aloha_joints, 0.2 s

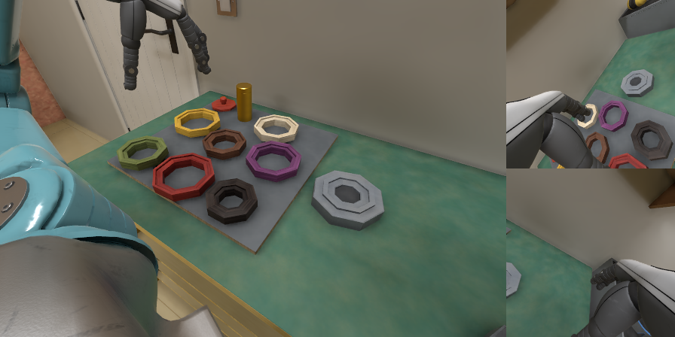R joints 141 9 -83 84 88 -96 75, 522 12 340, 0 0 -100, 100 0 0, 96, tips 15 -12 123, 21 106 124, 4 106 125. L joints -60 76 138 124 110 -109 25, 295 434 310, 0 0 -100, -100 0 0, 96, tips 15 12 123, 21 -106 124, 4 -106 125. Torso joints 174. Base. Camera 180 65 434, 45 60 -66, 80 -60 0
[-1.049, 1.324, 2.412, 2.162, 1.923, -1.900, 0.442, 1.00, 0.015, 0.012, 0.123, 0.021, -0.106, 0.124, 0.004, -0.106, 0.125, 2.455, 0.158, -1.452, 1.463, 1.539, -1.683, 1.303, 1.00, 0.015, -0.012, 0.123, 0.021, 0.106, 0.124, 0.004, 0.106, 0.125, 0.174, 0.000, 0.000, 0.000]

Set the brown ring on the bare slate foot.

[-1.049, 1.321, 2.408, 2.160, 1.922, -1.896, 0.437, 1.00, 0.015, 0.012, 0.123, 0.021, -0.106, 0.124, 0.004, -0.106, 0.125, 2.454, 0.154, -1.453, 1.458, 1.538, -1.682, 1.301, 1.00, 0.015, -0.012, 0.123, 0.021, 0.106, 0.124, 0.004, 0.106, 0.125, 0.174, -0.013, 0.041, -0.050]
